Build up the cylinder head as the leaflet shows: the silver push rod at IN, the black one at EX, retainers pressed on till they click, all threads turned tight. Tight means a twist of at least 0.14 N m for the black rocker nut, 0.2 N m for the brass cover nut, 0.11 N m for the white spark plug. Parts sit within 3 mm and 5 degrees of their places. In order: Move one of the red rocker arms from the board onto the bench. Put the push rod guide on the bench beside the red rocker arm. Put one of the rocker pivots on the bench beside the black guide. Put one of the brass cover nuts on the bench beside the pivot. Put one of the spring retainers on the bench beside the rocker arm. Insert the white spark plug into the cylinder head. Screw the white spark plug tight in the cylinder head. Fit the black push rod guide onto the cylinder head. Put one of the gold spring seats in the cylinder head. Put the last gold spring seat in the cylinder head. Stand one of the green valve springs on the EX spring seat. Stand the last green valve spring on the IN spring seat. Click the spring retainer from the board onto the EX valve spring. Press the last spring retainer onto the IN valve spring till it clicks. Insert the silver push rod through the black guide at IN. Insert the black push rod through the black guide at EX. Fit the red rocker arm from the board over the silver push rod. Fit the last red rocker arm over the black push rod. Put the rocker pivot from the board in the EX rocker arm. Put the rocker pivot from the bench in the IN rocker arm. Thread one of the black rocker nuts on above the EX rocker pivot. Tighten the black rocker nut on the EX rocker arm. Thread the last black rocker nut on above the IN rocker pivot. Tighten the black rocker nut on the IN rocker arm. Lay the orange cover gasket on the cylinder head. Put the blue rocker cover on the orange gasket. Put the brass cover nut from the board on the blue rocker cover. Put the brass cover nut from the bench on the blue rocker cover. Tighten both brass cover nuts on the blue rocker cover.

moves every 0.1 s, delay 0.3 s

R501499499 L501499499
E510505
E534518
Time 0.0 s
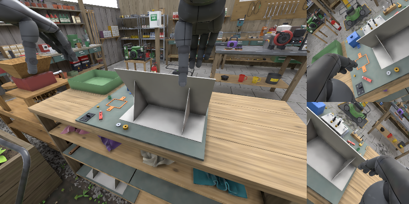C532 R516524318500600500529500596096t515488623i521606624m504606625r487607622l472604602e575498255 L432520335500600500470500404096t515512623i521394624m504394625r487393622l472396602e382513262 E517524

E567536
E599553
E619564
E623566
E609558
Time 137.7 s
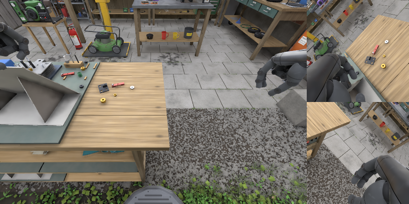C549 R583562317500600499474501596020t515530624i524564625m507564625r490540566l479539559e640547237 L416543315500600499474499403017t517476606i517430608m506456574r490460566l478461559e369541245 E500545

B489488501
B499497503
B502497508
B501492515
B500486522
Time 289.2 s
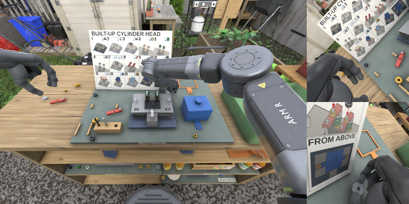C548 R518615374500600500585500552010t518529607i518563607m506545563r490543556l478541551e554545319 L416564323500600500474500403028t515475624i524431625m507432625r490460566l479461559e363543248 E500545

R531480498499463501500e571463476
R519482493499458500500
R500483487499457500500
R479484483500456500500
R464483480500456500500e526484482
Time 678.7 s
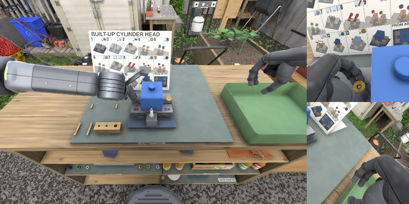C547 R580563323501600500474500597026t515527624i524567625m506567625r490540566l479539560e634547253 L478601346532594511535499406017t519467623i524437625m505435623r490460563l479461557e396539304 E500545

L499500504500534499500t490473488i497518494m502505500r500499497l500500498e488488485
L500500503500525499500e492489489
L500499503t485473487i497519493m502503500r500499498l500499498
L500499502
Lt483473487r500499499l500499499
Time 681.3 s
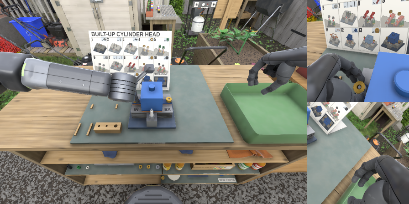C547 R580563323501600500474500597026t515527624i524567625m506567625r490540566l479539560e634547253 L478600346528594520560500420021t517469625i524436626m506429625r490460565l479461559e404538308 E500545

L496501504500543500500m500509497r500500497l501499498e461495469
L497501504499544500500t497471487l501499498e469494472
L499501504499541500500t493471487i497519493m501506499r500500497l501499498e476492477
L499500504500537499500t490473487l500500498e485491483
L499500504500531498500t487473487m501504500r500499497l500500498e490489487
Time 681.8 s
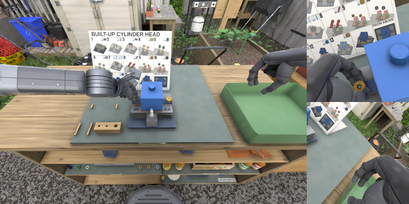C547 R580563323501600500474500597026t515527624i524567625m506567625r490540566l479539560e634547253 L478601346533594499498499400012t527464623i524437626m505437621r491460561l479460555e389539298 E500545

L500499504500518498500
L500499503500507498500t485473487i496520492m502501501r499499498l500499498
Lt484474487r499499499
hold
Lt482474487r500498499l500499499
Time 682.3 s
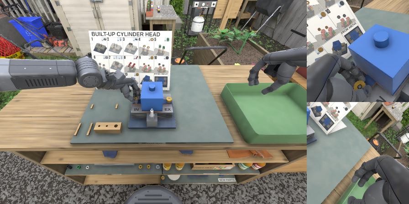C548 R580563323501600500474500597026t515527624i524567625m506567625r490540566l479539560e635547253 L478601346530594486458499409009t529463623i525437626m504440621r491459557l479460552e388537296 E500545

Lt484475488i496519493r500499499
L499499502499500499500t494488496i498509497m501500500
L499499502499497499500t501500500i501500500m500501500r500501501l500501501
L499499502500497499500t500501500i501499500m500499500r500501501
Lt499502500i500499500m500498500
L499497502t499502500i499498500m500497500
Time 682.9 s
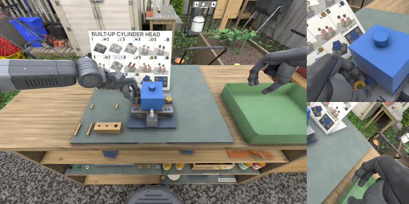C548 R580563323501600500474500597026t515527624i524567625m506567625r490540566l479539560e635547253 L478601346530594486460499408010t530464623i525436626m504440621r490458556l478458551e388537296 E500545

L499494503t499503500i499497500m500496501
L499485503500500499500m500496500
L499473503
L493462503502500500500i500500499m501498498
L481467496501499503500t497503500m501499500r500500502l501500501e481479471
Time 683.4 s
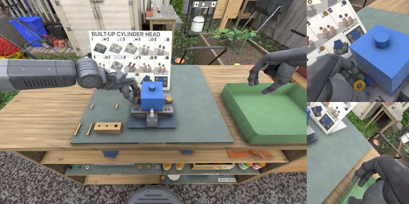C548 R580563323501600500474500597026t515527624i524567625m506567625r490540566l479539560e635547253 L478601345531594486461499408017t529467623i524432626m503437622r490459557l478459552e388537296 E500545

L468473491501498505500t492505501m502498502r500502503l501501504
L457477487501498506500t490505501i500501500m502498503r500501505l500501503
L450479484502498507500t491503501l501502503
L446480482502497509500t494502501m501501502r500501503l501502503e465502444
L446481481502497509500t496501500r500500502e469507444
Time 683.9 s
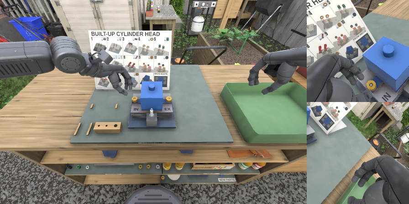C548 R580563323501600500474500597026t515527624i524567625m506567625r490540566l479539560e634547253 L466582342526596490464500407025t522472624i524432625m505432623r490460560l479460555e380530285 E500545

L446481481502497509500r500500502l500500502e472513444
L445481482502497509500r500500502
L446482483502497509500r500500502
L449483484502497508500l500499501
L455485485501497507500r500499501
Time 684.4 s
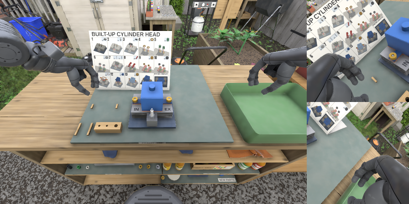C547 R580563324501600500474500597026t515527624i524567625m506567625r490540566l479539560e635547254 L440573332513599496469500405025t516473624i524433625m506433625r490460564l479462558e369533267 E500545

L466489489501498506500
L479494495500499504500l500500501
L490497499500500502500
hold
hold
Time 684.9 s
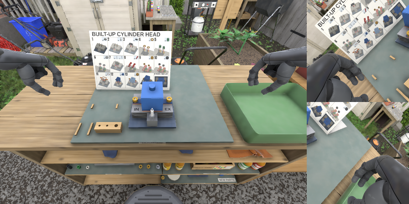C547 R581563324501600500474500597026t515527624i524567625m506567625r490540566l479539560e635547254 L418565324501600500474501403025t515474624i524433625m506433625r490460566l479461559e363543251 E500545

hold
hold
hold
hold
hold
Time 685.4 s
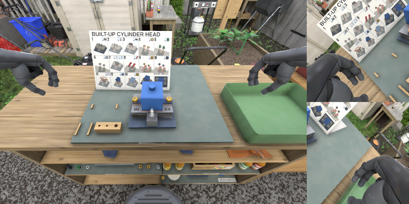C547 R581563324501600500474500597026t515527624i524567625m506567625r490540566l479539560e635547254 L416564324500600500474500403025t515474624i524433625m506433625r490460566l479461560e362544250 E500545

hold
hold
hold
hold
hold
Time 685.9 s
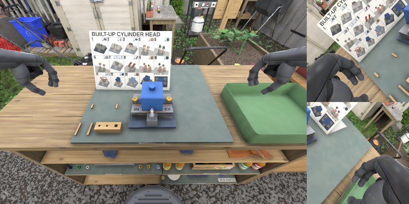C547 R580563324501600500474500597026t515527624i524567625m506567625r490540566l479539560e635547254 L416564324500600500474500403025t515474624i524433625m506433625r490460566l479461560e362544250 E500545

done
